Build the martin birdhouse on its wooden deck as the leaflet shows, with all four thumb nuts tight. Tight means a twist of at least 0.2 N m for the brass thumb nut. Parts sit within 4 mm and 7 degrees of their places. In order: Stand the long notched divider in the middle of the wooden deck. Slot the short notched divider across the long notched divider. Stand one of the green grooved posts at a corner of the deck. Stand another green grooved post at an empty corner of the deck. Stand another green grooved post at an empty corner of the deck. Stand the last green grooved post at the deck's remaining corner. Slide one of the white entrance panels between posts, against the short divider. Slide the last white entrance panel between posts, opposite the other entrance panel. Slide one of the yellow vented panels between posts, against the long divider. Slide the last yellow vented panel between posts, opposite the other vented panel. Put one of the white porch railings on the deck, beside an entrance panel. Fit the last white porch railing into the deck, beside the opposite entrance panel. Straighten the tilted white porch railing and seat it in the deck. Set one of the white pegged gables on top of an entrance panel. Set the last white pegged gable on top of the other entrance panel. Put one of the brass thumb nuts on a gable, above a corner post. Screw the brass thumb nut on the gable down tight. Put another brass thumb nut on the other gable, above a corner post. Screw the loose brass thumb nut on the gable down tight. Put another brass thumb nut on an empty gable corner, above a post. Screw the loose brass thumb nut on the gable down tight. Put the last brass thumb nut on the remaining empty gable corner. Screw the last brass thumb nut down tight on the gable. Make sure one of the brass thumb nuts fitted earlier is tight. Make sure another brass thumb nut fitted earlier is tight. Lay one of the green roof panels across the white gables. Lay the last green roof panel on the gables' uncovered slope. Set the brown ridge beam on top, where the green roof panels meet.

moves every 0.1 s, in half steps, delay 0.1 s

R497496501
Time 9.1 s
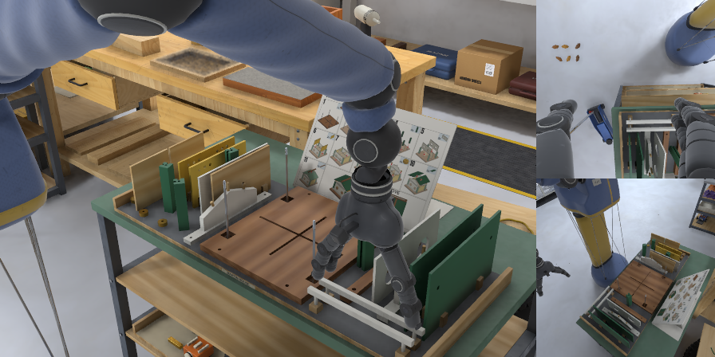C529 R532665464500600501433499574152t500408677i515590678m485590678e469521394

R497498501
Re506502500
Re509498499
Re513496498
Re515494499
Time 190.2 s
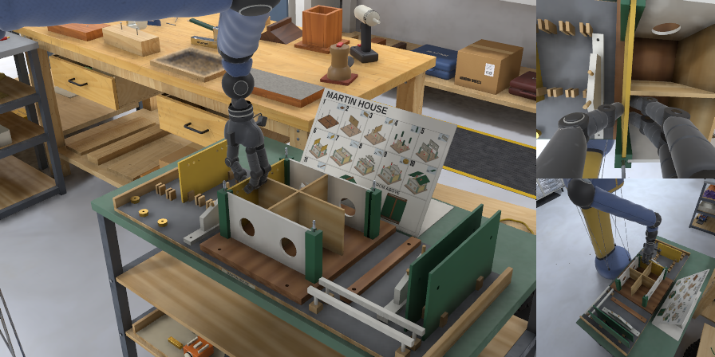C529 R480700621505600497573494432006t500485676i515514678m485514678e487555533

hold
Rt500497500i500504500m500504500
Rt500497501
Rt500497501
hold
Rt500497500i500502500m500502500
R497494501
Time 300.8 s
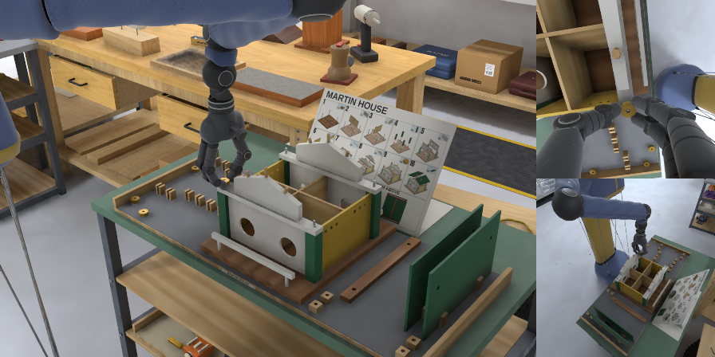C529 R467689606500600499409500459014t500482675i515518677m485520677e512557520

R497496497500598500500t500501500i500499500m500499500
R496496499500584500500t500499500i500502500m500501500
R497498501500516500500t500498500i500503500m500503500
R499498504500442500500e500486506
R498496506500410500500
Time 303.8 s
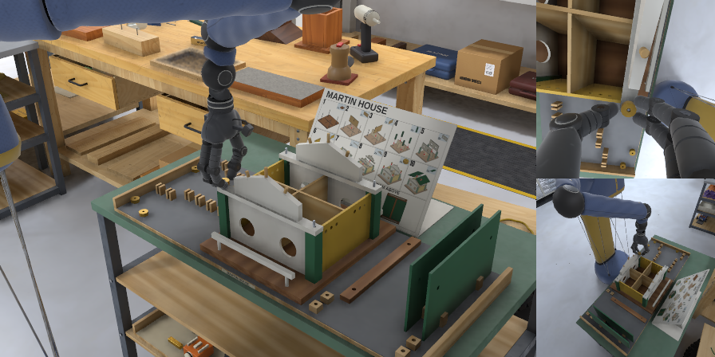C529 R467689607500600499455499411023t500477676i515523677m485523678e511552524

R495496502501432498500t500503501i500497501m500495500
R496496501501466498500t500505500i500496500
R496498501500488500500i500495500m500501500
Rt500502499i500498499m500498499
Rt500506497i500494498m500494498
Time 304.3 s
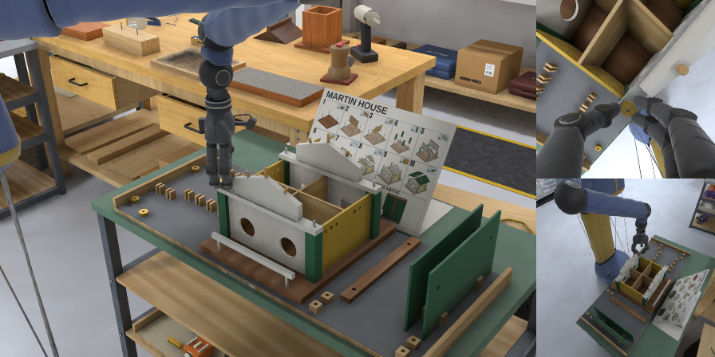C529 R466689607501600499487500401017t500481676i515521678m485521678e511549525

R497498501t500508496i500493497m500491497
R497498501500502500500i500493497
R500498500500532500500t500508497i500491497m500491497
R501498498500572500500t500509497i500491497m500490497
R501498498500592500500t500511496i500490497m500489496
R501498498500596500500t500512496m500489496
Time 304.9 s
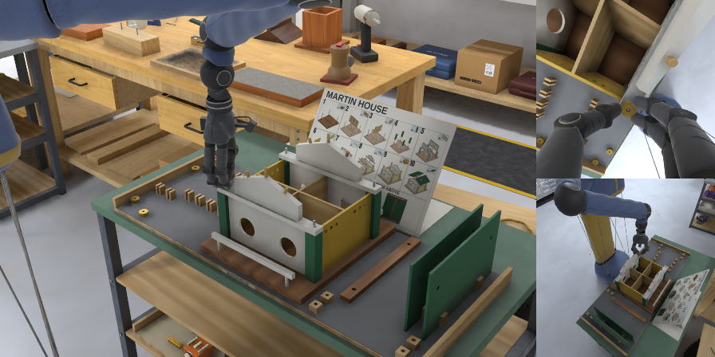C529 R467689607500600499445500416014t500482675i515519677m485519678e512553523

R501498498501596498500i500490497
R499496496501596498500e503512486
R499498496500596500500t500507497i500493498m500493498
R498498495500596500500t500502499i500499499m500498499e502514482
R498496495500582500500t500499500i500501500m500501500
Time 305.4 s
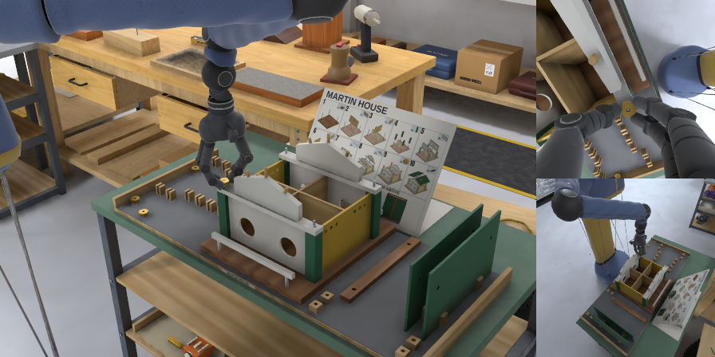C529 R467689606500600500401500485014t500482676i515519678m485519678e512557519

R498498499500514500500t500498500i500503500m500502500
R497498501500440500500t500497500i500503500m500503500
R496498505498408499500
R496498505498402499500i500501500
R494496504500402500500i500499500
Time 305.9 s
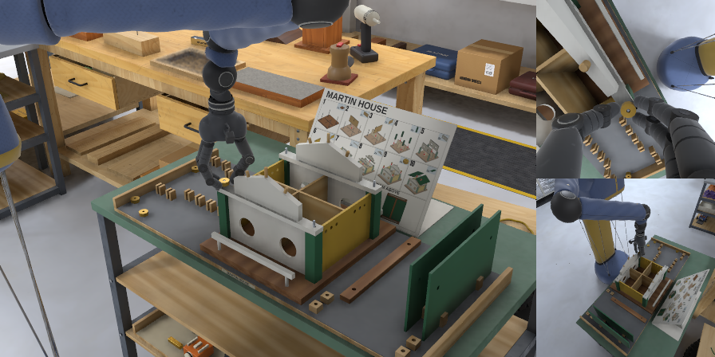C529 R467689606500600499408500460021t500479676i515523678m485523678e512556521

R495496502500402500500t500498500i500499500e499470515
R493498502500402500500i500500501
R494498504500404500500t500499500m500499500e497478514
R493500502500426500500t500504500i500495500m500495500
R496494501500460500500t500504501
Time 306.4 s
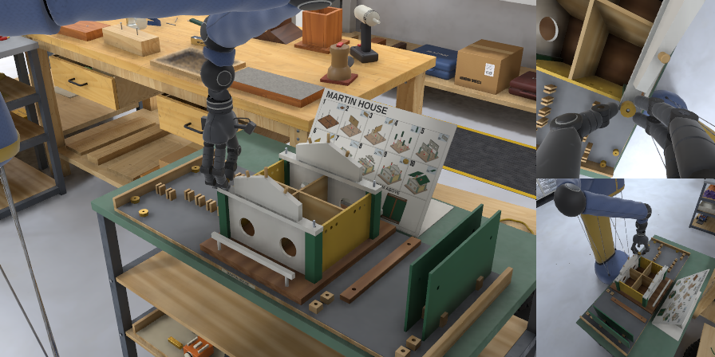C529 R466689607501600499475499403023t500477676i515522678m485523678e511550525

R498496499502510501500m500495500
R500498500502562501500t500500499i500498499m500499499e502516484
R501498498501590498500t500505497i500495498m500495498
R501496498500596500500t500510495i500492496m500491496e505518485
R501496498500596500500t500511495i500491496m500490496
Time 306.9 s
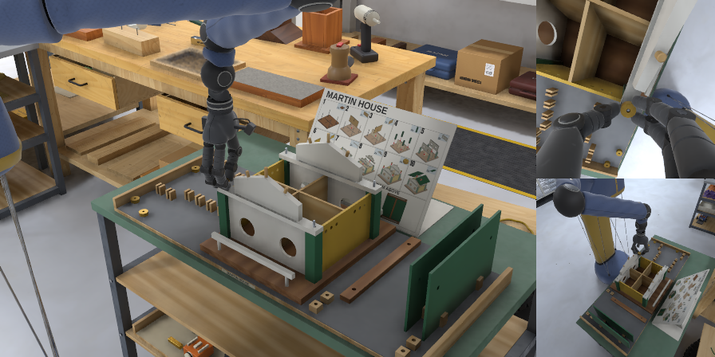C529 R467689607501600499440500420016t500481676i515518678m485520678e512553522

R498496499500596500500t500512496i500491497m500489496
R497496497500596500500t500508497i500493498m500491497e503520480
R497496497500596500500t500502500i500498500m500497500
R497496497500590500500t500499500i500501500m500501500
R497496501500530500500t500498500i500503500m500503500
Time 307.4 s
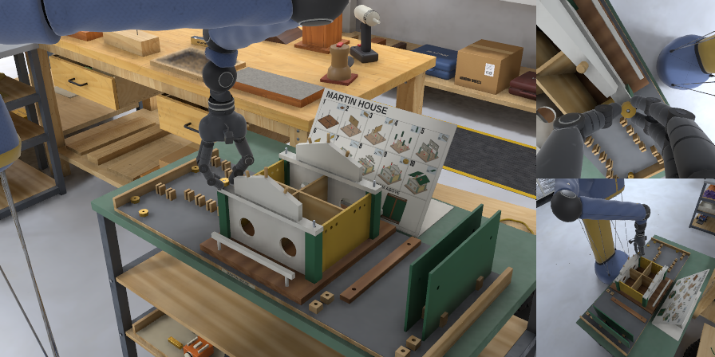C529 R467689606499600500400499507015t500481676i515518677m485521678e512558518

R497496503501452498500t500498500i500503500e502490507
R496496505501412498500
R496496505498402499500e499482515
R497498503498402499500
R497498503500402500500e499484510
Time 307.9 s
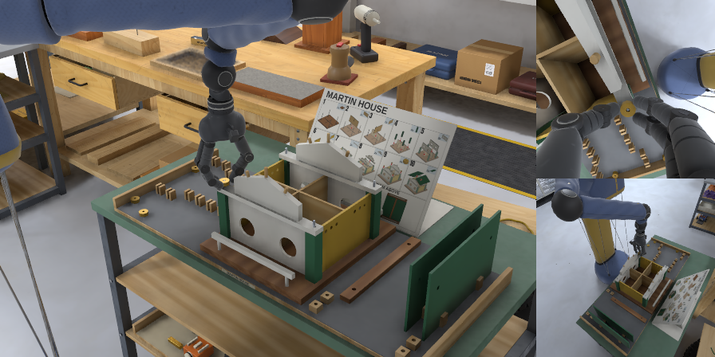C529 R467689607500600499415500447020t500479676i515521678m485523678e512554522

R495498502500402500500
R493496502500402500500e498482512
R493498502500420500500t500502501i500501500m500495500
R495498502500454500500
R496498501500480500500
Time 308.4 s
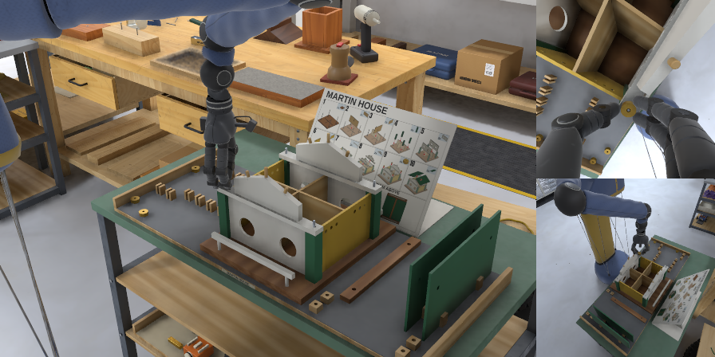C529 R466689607501600499482499402019t500480676i515522678m485521678e511550525

Rt500501499i500498500m500499499
Rt500506497i500494498m500495497
Rt500511495i500490497m500491496
hold
R497496501500518500500t500507497i500494498m500493498e500500494
R500496500500558500500t500507498i500495499
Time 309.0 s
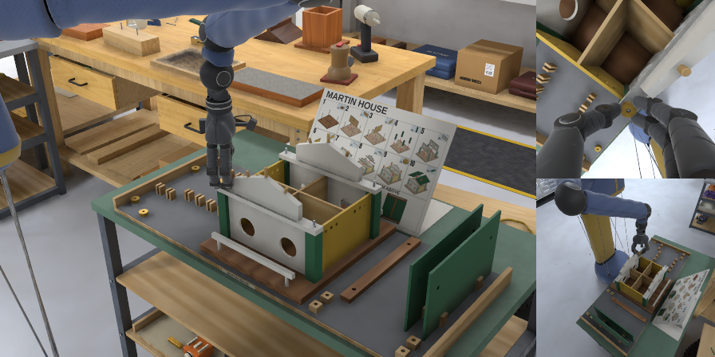C529 R466689607501600499485499401014t500483675i515519677m485520677e511550525

R501496498500586500500t500508497i500494498m500492498
R501496498501596498500t500510497i500493498m500491498e503516484
R499496497501598498500t500511496i500491497m500490497
R499496497500596500500
R498496495500596500500t500510496e504522476
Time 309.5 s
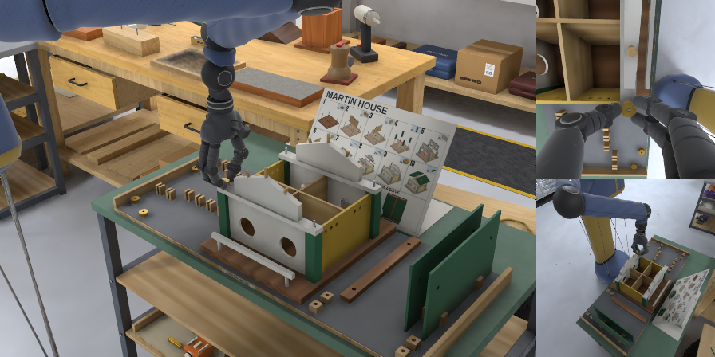C529 R467689607500600499417500444014t500483676i515519677m485519678e512555521

R498496495500596500500t500504498i500497499m500496499
R498496495500594500500t500499500i500501500m500501500e503516480
R496496499500544500500t500498500i500503500m500503500
R497496501500466500500t500497500i500504500m500504500
R497496503500416500500e500484511
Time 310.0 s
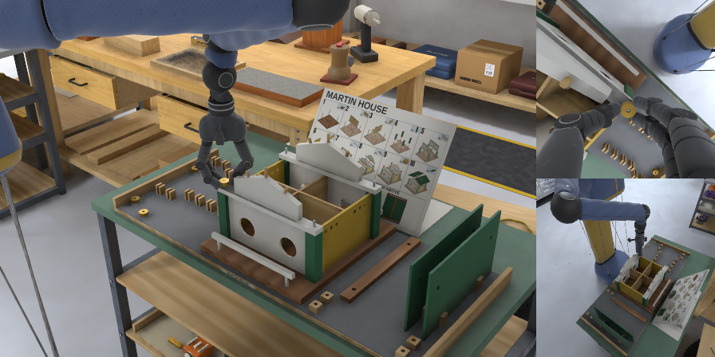C529 R467689606500600500400500495019t500480676i515522677m485522678e512558518

R496498505498402499500
R495498507501402498500i500499500m500501500
R495500502500404500500t500498500i500499500m500499500e499486510
R495496502500402500500t500497500m500499500
R493496502500402500500i500500501
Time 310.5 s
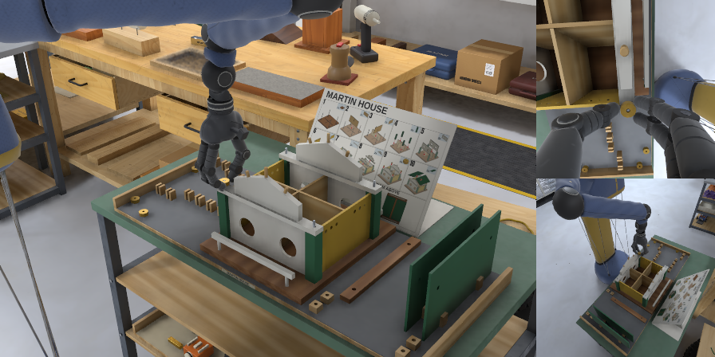C529 R467689607501600499437500422022t500478676i515522677m485524678e511552523

R493498502500414500500t500504501i500497501m500495500e498482512
R496498501500446500500t500504501
R497496501500488500500i500495500m500495500
R498496499500542500500t500501499i500498499m500499499
R500498500501580498500t500504497i500496498m500496498
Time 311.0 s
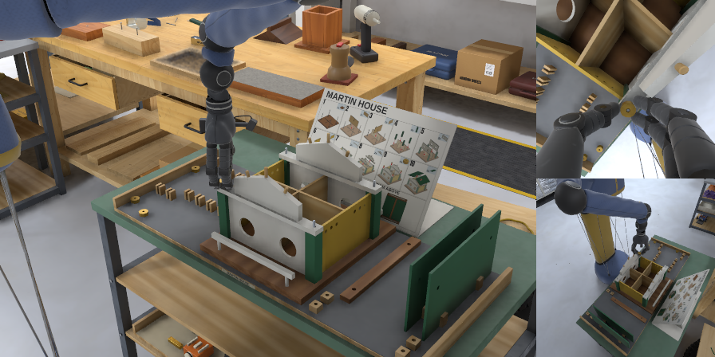C529 R466689607501600499478499402018t500480677i515520679m485521679e511551525

R501498498501594498500t500508496i500493497m500493497
R501496498500598500500t500511496i500491497m500490497
R499496497500598500500t500511496m500490497
R499496497500596500500t500510496e504510482
R497496497500596500500t500504499i500497499m500496499
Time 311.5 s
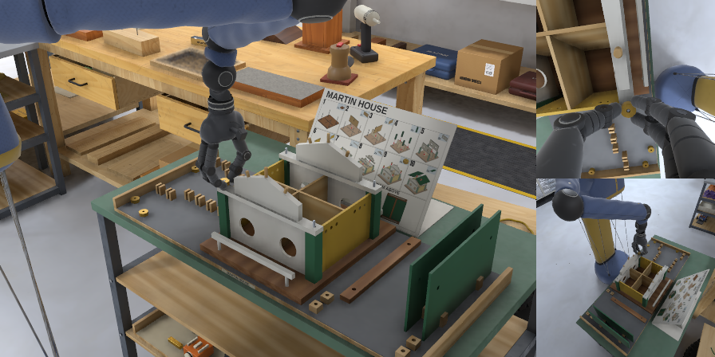C529 R467689606500600499410500457014t500482675i515518677m485519678e512556520

R497496497501596498500t500499500i500501500m500501500
R496496499501558498500t500498500i500502500m500502500
R497496501500480500500t500498500i500503500m500503500e500492500
R497498503500424500500
R496498505500404500500
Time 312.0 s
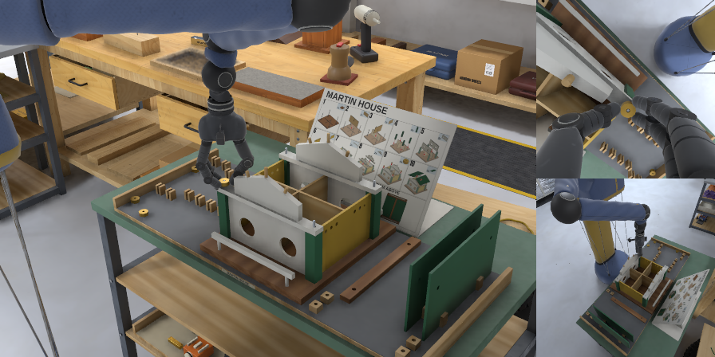C529 R467689606500600500401500489019t500480676i515521678m485522678e512557519

R496498505500402500500
R497496503500402500500m500499500
R495498502500402500500e497472520
R493498502500402500500
R492496504501408498500t500502501i500497500m500496500
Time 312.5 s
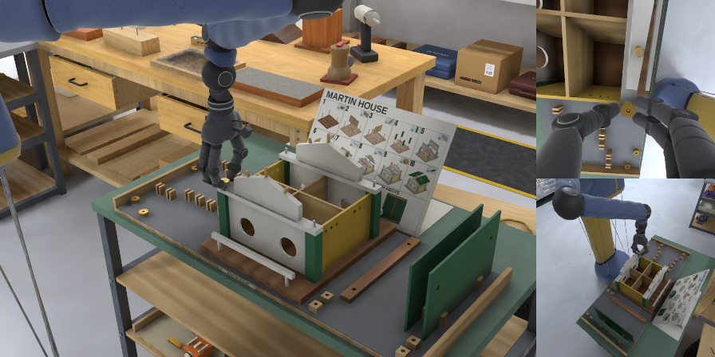C529 R467689607500600499450500413020t500479676i515522678m485522678e511551524

R496498501501440498500t500499500i500500501m500499500
R497496501500472500500t500504499i500497499m500497499
R498496499500490500500t500508496i500493497m500493497
Rt500513495i500489496m500490496
Rt500509497i500493498m500492498
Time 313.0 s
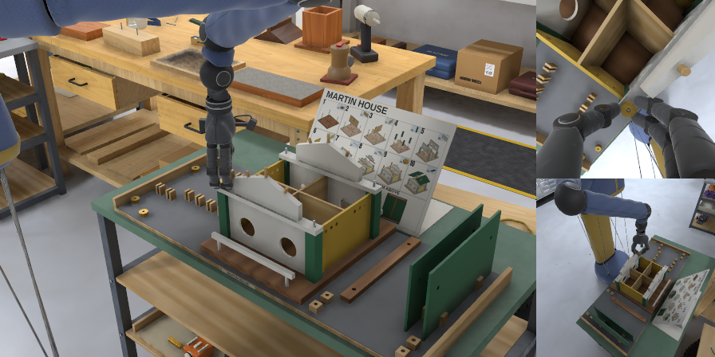C529 R466689607501600500487500401015t500482675i515519677m485519677e511550525

R497496501t500509497i500493499m500492498
Ri500493498
Rt500510497i500492498m500490497
R497498501500522500500t500511496i500491497
R500498500500562500500
R501498498500588500500t500511495m500489496
R499498497500596500500e503520484
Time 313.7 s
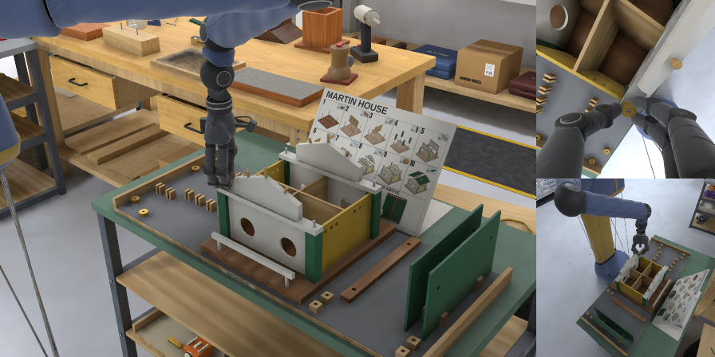C529 R467689607501600499458500409014t500483675i515519677m485520678e512553523

R499496496500596500500
R499496497500596500500
R498496495500596500500t500509497i500493498m500491497
R498496495500596500500t500504499i500497499m500497499e502514484
R498498495500592500500t500499500i500501500m500501500
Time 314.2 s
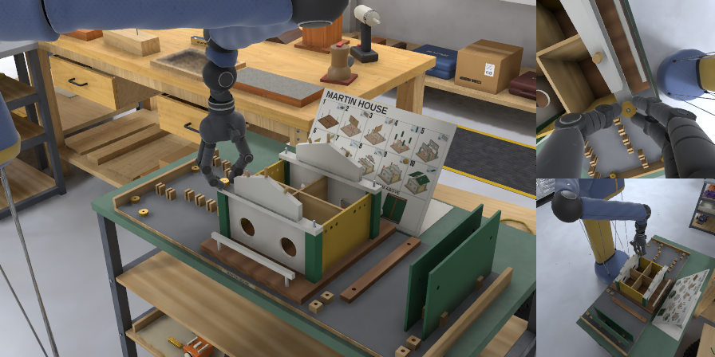C529 R467689606500600500402500479014t500483676i515519677m485519678e512558518

R496496499498536499500t500498500i500502500m500502500
R497496501498458499500t500497500i500503500m500503500
R496498505501414498500e500482511
R496498505500404500500
R496498505500402500500t500499500
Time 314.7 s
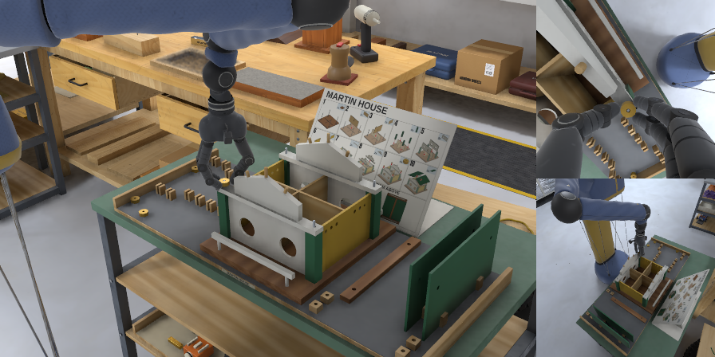C529 R467689606500600499410500457021t500479676i515522678m485523678e512556521

R495498502500402500500t500498500e500486511
R495496502500402500500
R494496504500402500500t500498500e497480514
R493500502500416500500t500504500i500496500m500495500
R496496501500450500500t500504500
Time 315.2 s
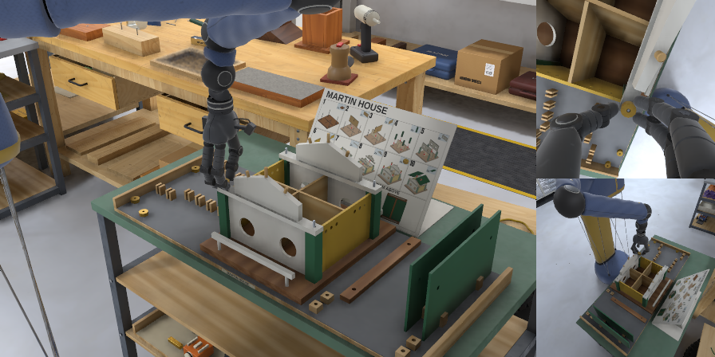C529 R466690607501600499471499404023t500477676i515522677m485523678e511551525

R498496499500494500500i500500501
R498498499500546500500t500499500i500499499m500499499e503508491
R501496498501584498500t500504498i500496498m500496498
R501498498501596498500t500510496i500491497m500492497
R499500497500596500500t500512495i500490497m500489496e503524480
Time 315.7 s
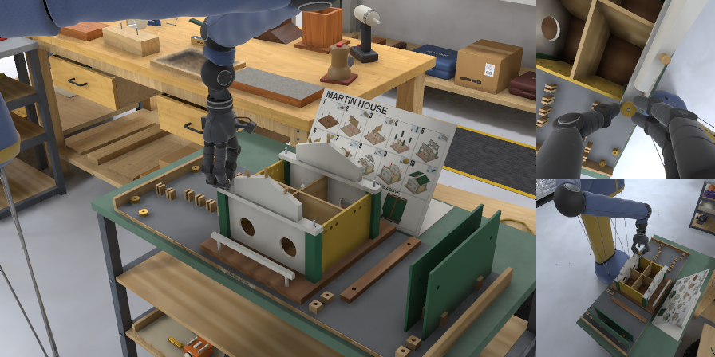C529 R467689607501600499445500417016t500481675i515519677m485520678e512554522

R499496497500596500500t500511496m500490497
R499496497500596500500
R497496497501596498500t500504499i500497499m500496499e502516482
R497496497501596498500t500499500i500501500m500501500
R496496499500552500500t500498500i500502500m500502500
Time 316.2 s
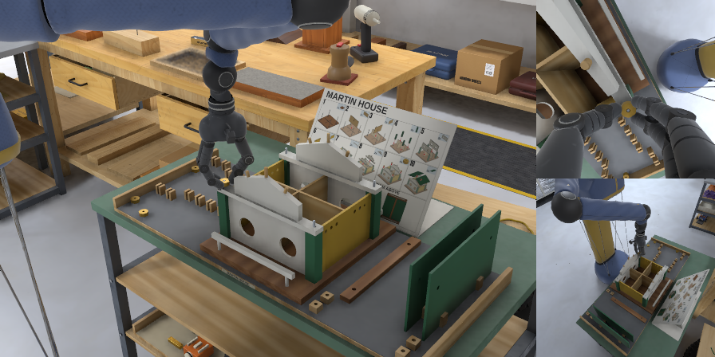C529 R467689606500600500400500494014t500482675i515518677m485520678e512559518

R497498501500474500500t500498500i500502500m500502500
R497498503500420500500
R496498505500402500500
R496498505500402500500e500474517
R497496503500402500500
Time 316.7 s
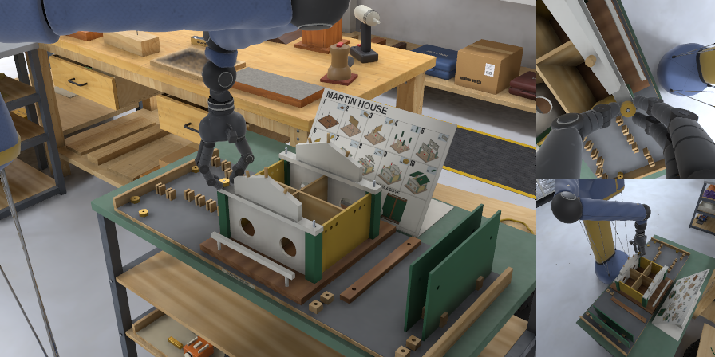C529 R467689606500600500412500452019t500480675i515521677m485522678e512556521

R494496504500402500500
R493498502501404498500e498484512
R495498502501412498500t500502501i500501501m500496500
R495496502500442500500
R497496501500474500500m500499500
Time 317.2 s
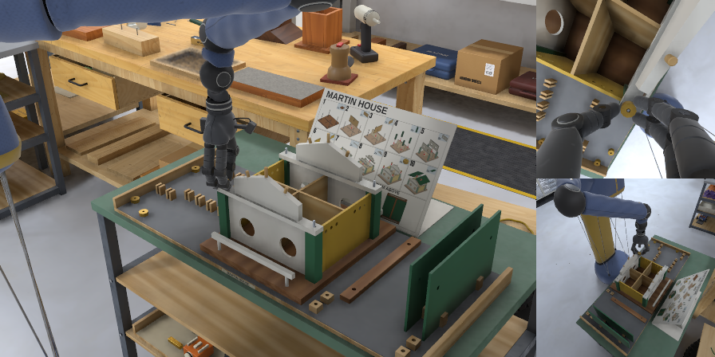C529 R466689607501600500480500402019t500480676i515522678m485521678e511551524

R498498499500490500500t500503499i500496499m500497499
Rt500507496i500492497m500493497
Rt500510495i500490496m500491496
Rt500506497i500494498m500493497
R498496499500510500500t500508497i500493498m500492497
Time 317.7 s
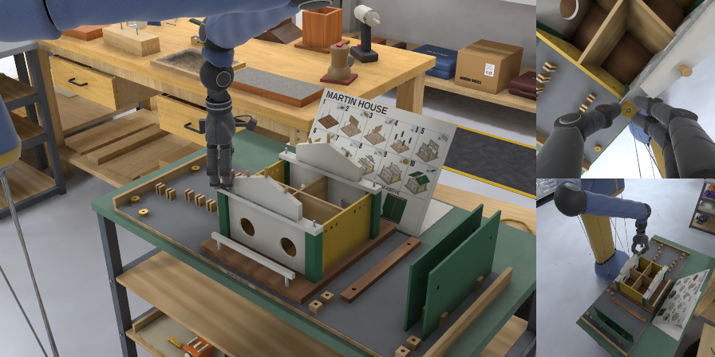C529 R466689607501600500488500401014t500483675i515520677m485520677e511551524

R500494500500546500500t500509496i500492498m500491497
R501494498500580500500t500508497i500493498m500492498
R501496498500594500500t500506497i500495498m500494498e501518485
R499496497500596500500t500508497i500494498m500492498
R499494496500596500500t500510496i500493498m500491497
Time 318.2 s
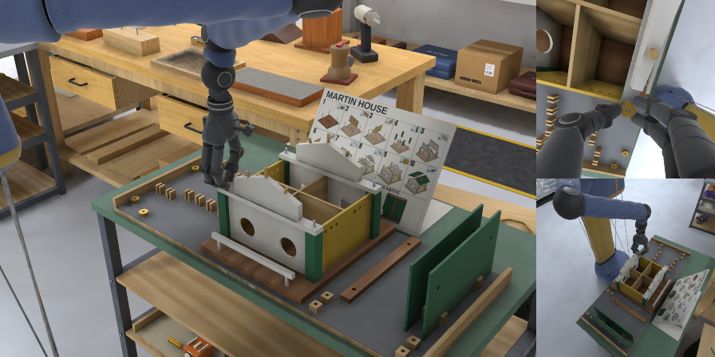C529 R467689607500600500433500426015t500482675i515520677m485520678e512555521

R499494496500596500500
R498496495498596499500t500505498i500496499m500495498
R498496495498596499500t500499500i500501500m500500499e501508492
R497496497500566500500t500498500i500502500m500502500
R496494501501488498500t500498500i500503500m500502500
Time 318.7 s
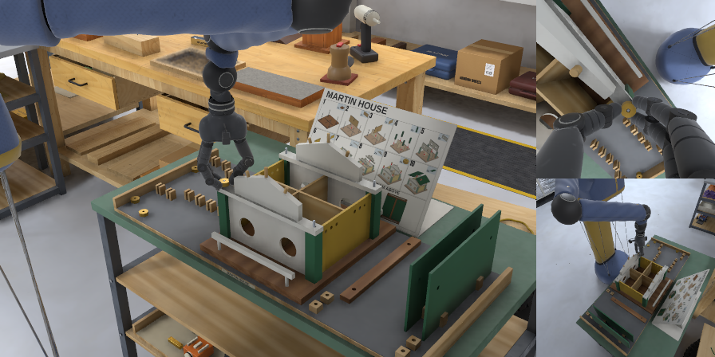C529 R467689606500600500400500509017t500481675i515521678m485521678e512559518

R497496503501426498500i500502500
R496498505500408500500t500499500e500484511
R496498505498406499500i500499500
R496496505500406500500
R495498502500406500500e499482510
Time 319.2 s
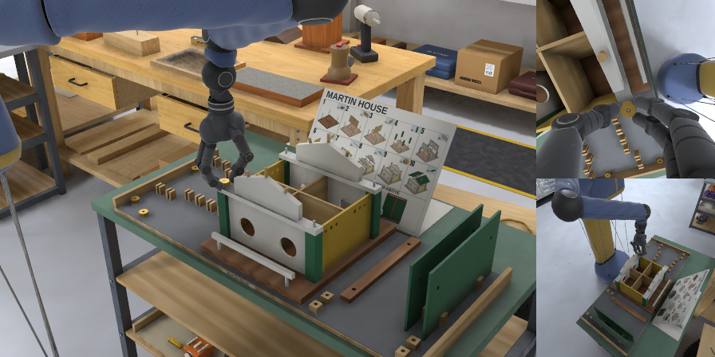C529 R467689607500600499420500441020t500479675i515522678m485522678e512556521

R496498501500406500500t500499500
R493496502500404500500t500499501m500501500
R493498502500428500500t500502501i500496500
R496496501501464498500
R498496499500516500500i500500501e501502492
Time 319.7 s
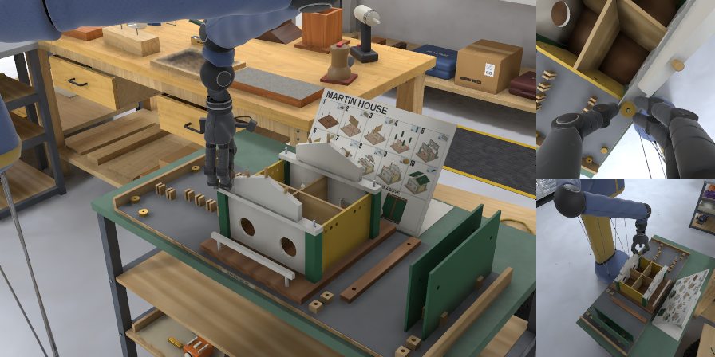C529 R466689607501600499484500401020t500479676i515521678m485523678e511552524

R500496500500566500500t500501499i500499499m500498499
R501498498500590500500t500505498i500496498m500495499e503518484
R501496498500596500500t500509496i500492497m500492498
R499498497500598500500t500512495i500491497m500490497
R497500497500598500500t500510496i500491497m500489497e502522482
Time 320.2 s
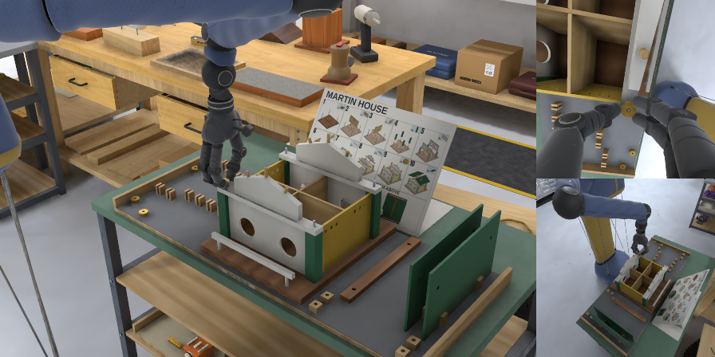C529 R467689607500600499426500433015t500482675i515519677m485521677e512556520

R497498497500596500500t500507497i500494498m500493498
R497498497500596500500t500502500i500499500m500499500
R497498497500586500500t500499500i500501500m500502500e502516484
R496498499500520500500t500498500i500503500m500503500
R497498503500446500500t500498500
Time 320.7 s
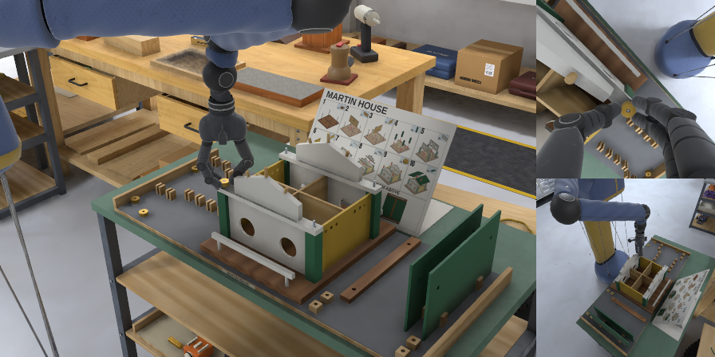C529 R467689606500600500400500509017t500481676i515519677m485522678e512559517

R496496505499412497500e500486513
R496498505499406497500
R496498505500406500500m500499500
R495498502500406500500e499482508
R495496502500406500500
